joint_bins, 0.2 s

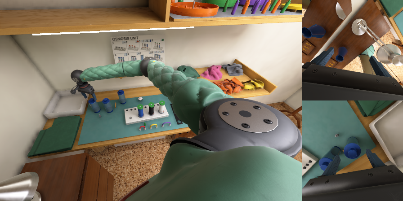R joints 74 27 -89 71 -102 79 -77, 934 -133 177, 0 0 -100, 85 53 0, 80. L joints 26 106 -21 134 105 -84 38, 470 496 513, 0 0 -100, 0 -100 0, 110. Torso joints 916. Base. Head -43 46. Camera 122 -49 836, 50 -47 -73, -68 -73 1

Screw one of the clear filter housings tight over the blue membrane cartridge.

123 126 127 123 126 123 126 185 128 128 128 128 128 128 128 255 128 128 128 128 128 128
